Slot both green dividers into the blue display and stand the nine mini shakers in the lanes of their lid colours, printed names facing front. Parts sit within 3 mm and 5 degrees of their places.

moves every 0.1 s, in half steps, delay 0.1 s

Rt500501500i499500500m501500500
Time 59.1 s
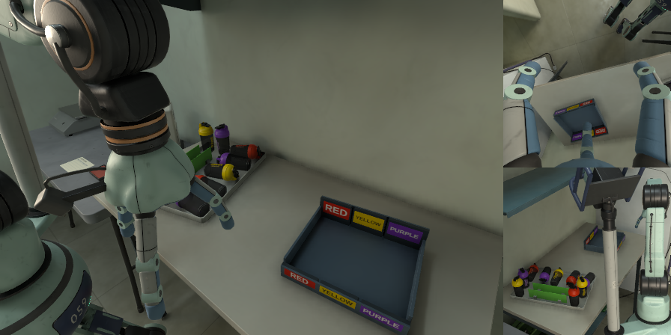C531 R470565313500600500495500600142t500418647i571541647m429541647e392483345

R499500501t500512500i490494500m510494500
R498502504
Rt500510499i491495499m509495499
Rt500507499i491495499m509495499
Rt500506500i490495500m510495500
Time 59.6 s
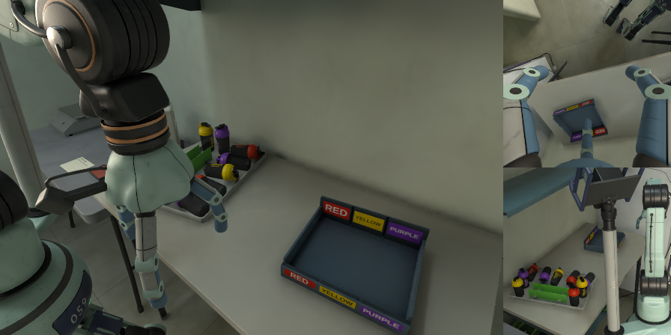C531 R470566313500600500495500600123t500430647i560535647m440535647e392483345

Rt500505500i490494500m510494500
Rt500506500i489494500m511494500
Rt500507500i490494500m510494500
Rt500508500i490494500m510494500
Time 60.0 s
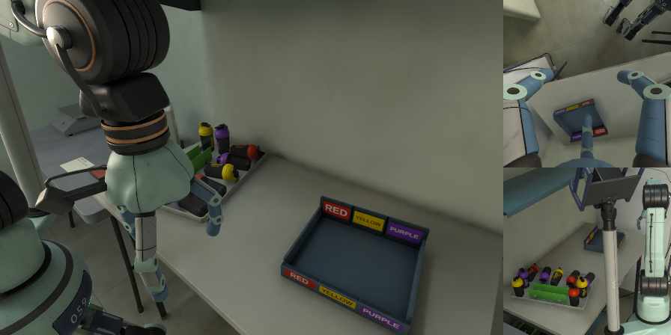C531 R470566313500600500495500600100t500438646i548528647m452528647e392483345

Rt500508500i490494500m510494500
Rt500509500i490494500m510494500
Rt500509500i490494500m510494500
R500502500t500511500i490494500m510494500e501490499
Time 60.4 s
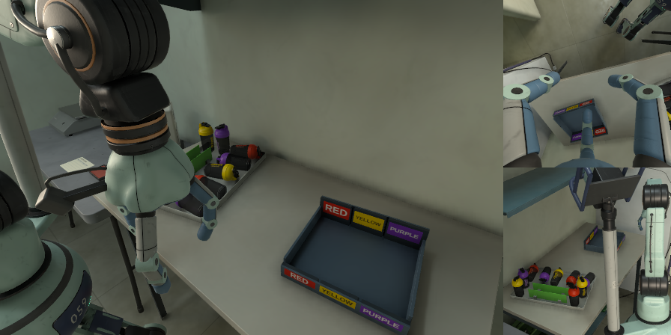C531 R470566313500600500495500600075t500448646i537521647m463521647e392483345

Rt500512500i490494500m510494500e506482497
Rt500512500i491495500m509495500e506476497
Rt500512500i495497500m505497500e507472496
R499502501t500512500i497498500m503498500e510466496
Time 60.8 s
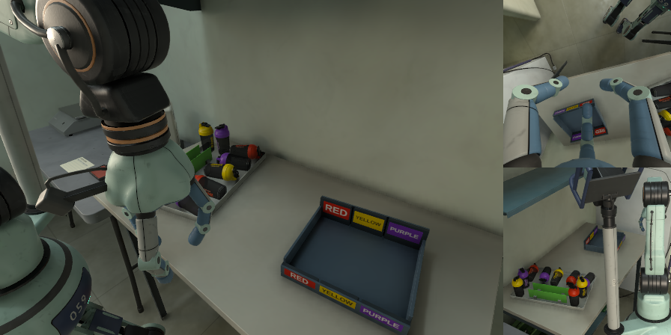C531 R470566313500600500495500600048t500462647i525515647m475515647e393480345

Rt500503499i495497498m505497498e512460495
Rt500511496i483490493m517490493e515458492
Rt500503499i496498499m504498499e517456492
Rt500513496i488493494m512493494e517458492
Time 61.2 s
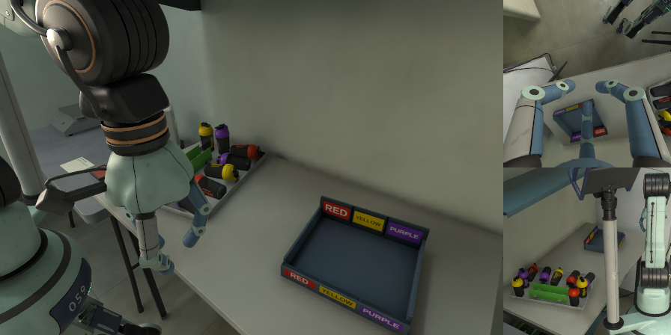C531 R470566313500600500495500600029t500472645i517510645m483510645e396471344

R500500500t500497502i506504503m494504503e517460492
Rt500497502i509505503m491505503e515462492
R499500501t500495503e513468494
Ri506503502m494503502e512476495
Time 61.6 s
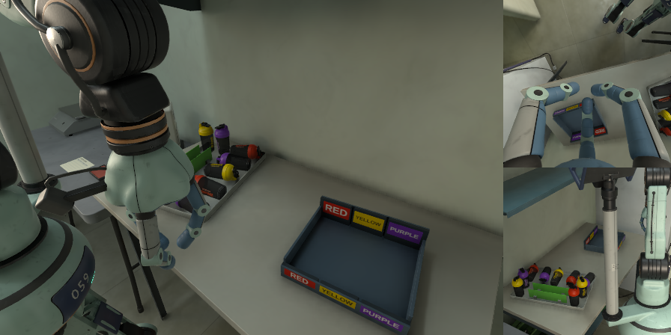C531 R470566313500600500495500600024t500476645i516509645m484509645e399463342

R500498500
Re503492497
hold
hold
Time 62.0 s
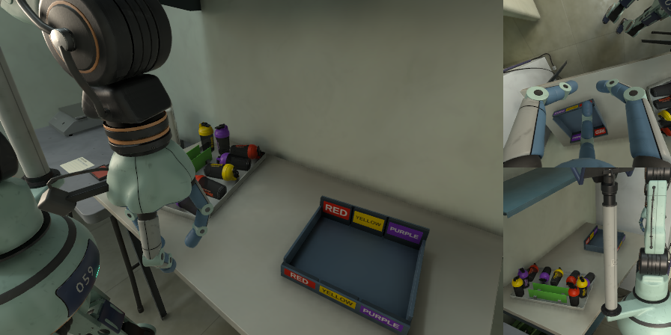C531 R470566313500600500495500600034t500475647i521512646m479512646e401459341

hold
R500498500
hold
B501500504
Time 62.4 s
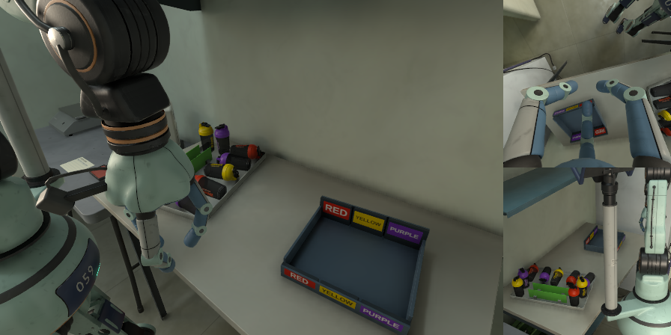C531 R470566313500600500495500600034t500475647i522512646m478512646e401459341

B505499517
B509497531
B510496536
B508497529
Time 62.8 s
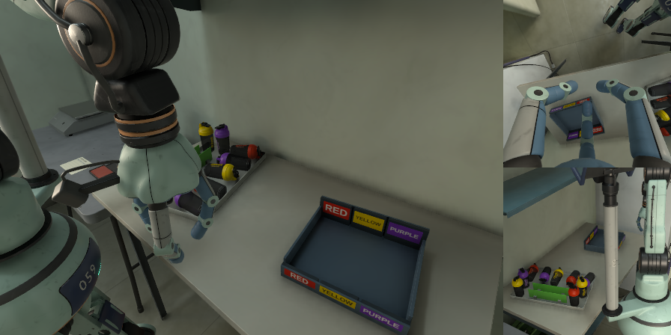C531 R473565318500600500490500599034t500475647i522512646m478512646e403459342

B505499515
B504499515
B507497526
B509496536
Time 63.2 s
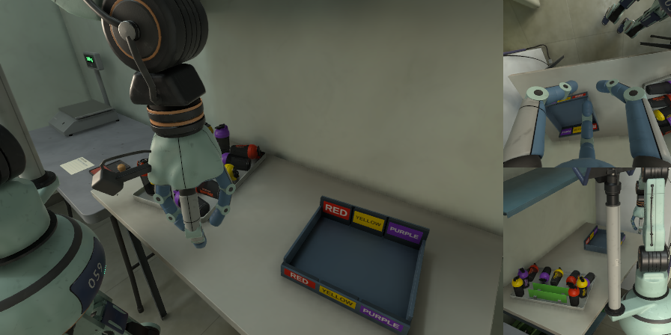C531 R478566323500600500483500599034t500475647i522512646m478512646e407459343

B508497532
B505498518
B504498514
B506496525
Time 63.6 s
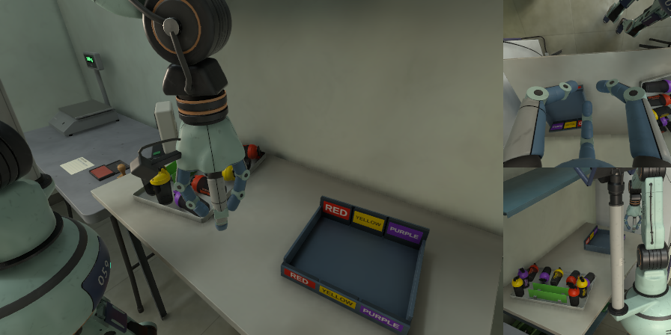C531 R484566331500600500475500597034t500475647i522512646m478512647e410459344

B510494542
B514492553
B514492553
B511494542
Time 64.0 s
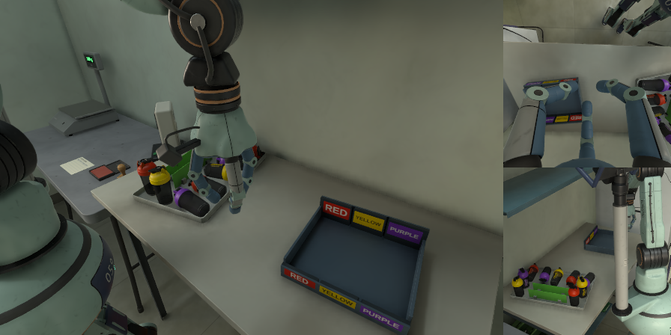C531 R489565341500600500464500593034t500475647i522512646m478512647e415459346

B506496525
B503498513
B504496518
B508493535
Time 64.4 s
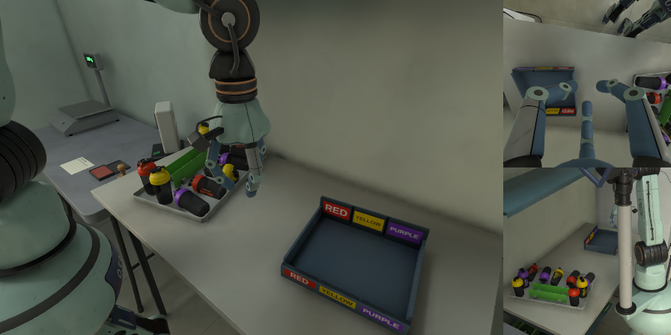C531 R493566349500600500456500590034t500475647i522512646m478512647e419459347

B511490549
B513489553
B511491547
B507494532
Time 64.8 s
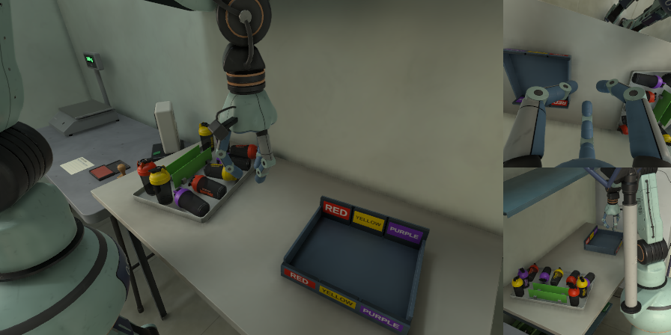C531 R497566360500600500445500583034t500475647i522512646m478512647e423459349

B503497515
B503497514
B505494528
B508489545
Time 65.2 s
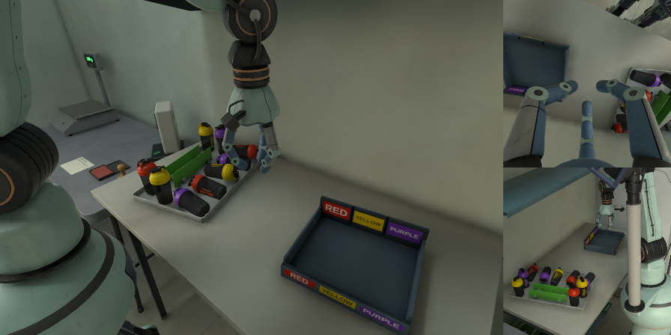C531 R498565367500600500439500579034t500475647i522512646m478512647e426459350

B509487553
B509488551
B507490540
B504494523
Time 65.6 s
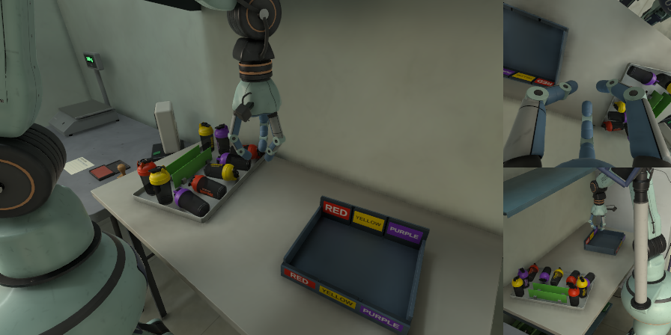C531 R500566379500600500428500569034t500475647i522512646m478512647e430459352

hold
hold
hold
hold
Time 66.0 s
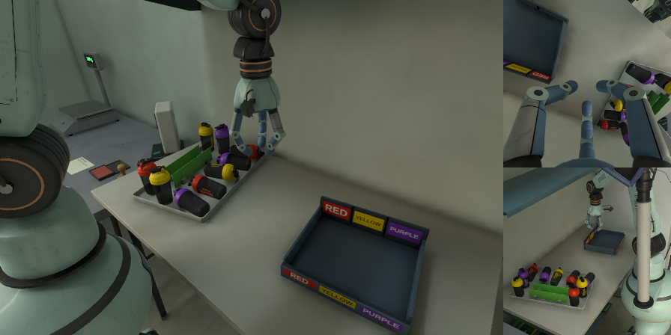C531 R500566382500600500425500566034t500475647i522512646m478512647e432459353

hold
R482510522500498500500
R458520546500494500500
R438528569500492500500
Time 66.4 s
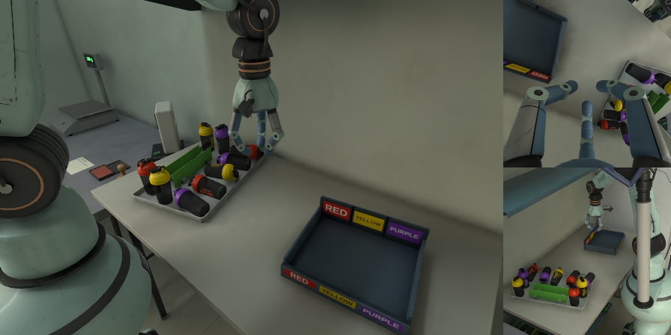C531 R499566384500600500425500566034t500475647i522512646m478512647e431459353

R428532581500490500500
R422536587501490501500
R422538587501490501500
R422538587501490501500
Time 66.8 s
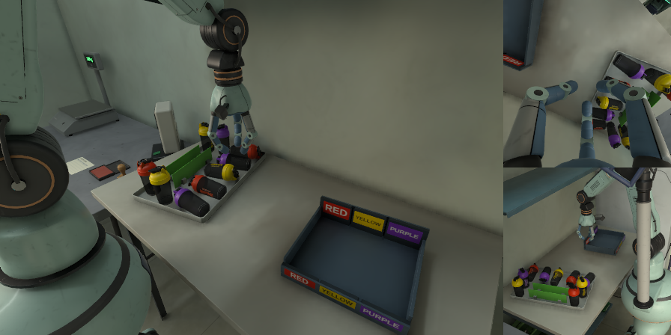C531 R484573401500600500421500561034t500475647i522512646m478512647e429459357

R423536588501490501500
R422536589501490501500
R420538588503490500500
R422538587503490500500
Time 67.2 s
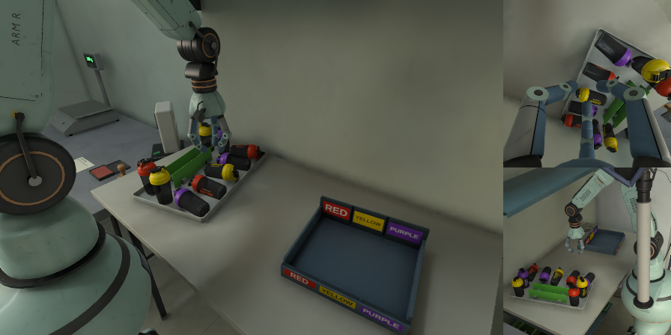C531 R467581420500600499416501554034t500475647i522512646m478512647e429461367

R423536588501490501500
R422538589501490501500
R423538588501490501500
R432544577501490501500
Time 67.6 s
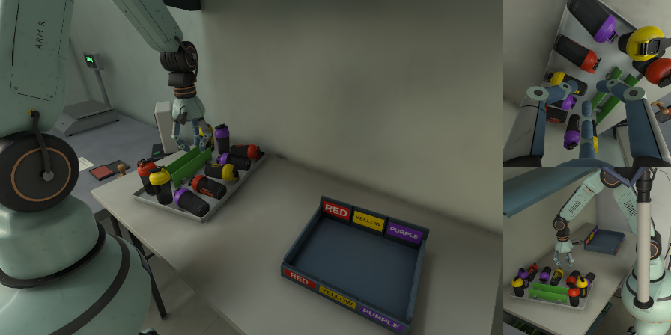C531 R450589439501600499412501548034t500475647i522512646m478512647e428467381

R447550561501492501500
R468548537
R486542515
R497524503
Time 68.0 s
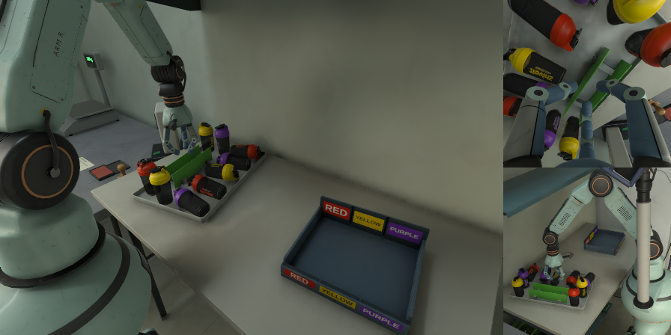C531 R438600452500600499410501543034t500475647i522512646m478512647e426474394

R500508500
R500500500
hold
R503502503
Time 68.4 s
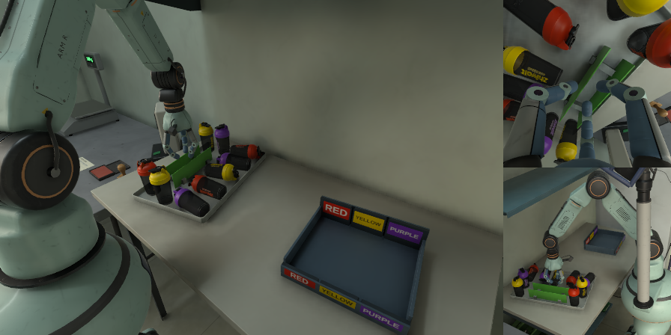C531 R438603453500600500410500543034t500475647i522512647m478512647e426476396

R508510517500502500500
R511520530500504500500
R511526528
R506526516500502500500
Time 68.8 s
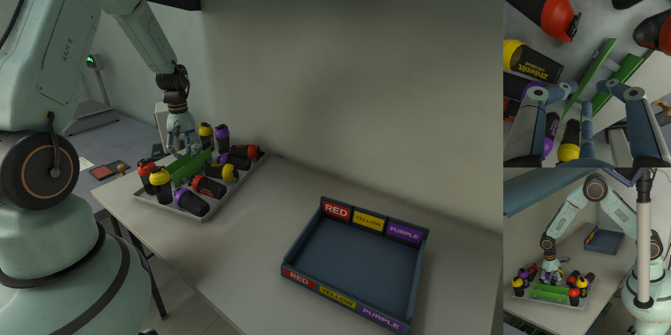C531 R439606457500600500411500545034t500475647i522512647m478512647e427479399

R503516506
hold
hold
R500520500t500505500i496498500m504498500
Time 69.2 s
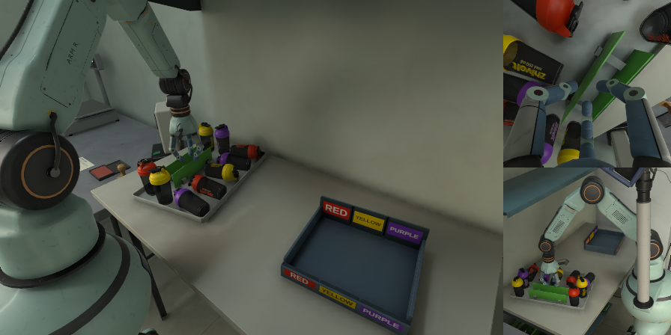C531 R440608458500600500411500545034t500475647i522512647m478512647e428481402

R500538500
R500542500t500505500i496498500m504498500
R500534500501500499500t500505500i496498500m504498500
R499520499t500505500i496498500m504498500
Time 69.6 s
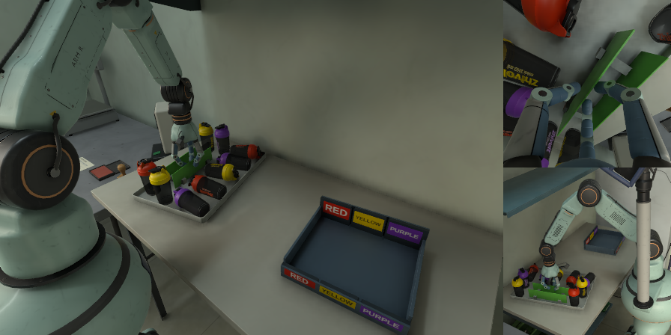C531 R440616458500600500411500545024t500480647i518510647m482510647e429485405

R499506499t500505500i496498500m504498500
Rt500505500i496497500m504497500
Rt500505500i496497500m504497500
Rt500505500i495497500m505497500
